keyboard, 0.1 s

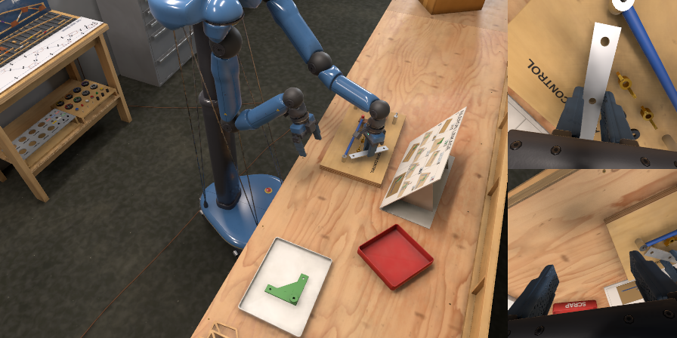R 182 1118 1129, 32 93 -14, 63 -10 77, 94. L 442 1223 1191, 0 100 1, -28 -1 96, 25. Base. Camera 1286, -3 74 67, 100 3 0

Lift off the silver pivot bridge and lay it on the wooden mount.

L> a1 f6 s2 q1 x25
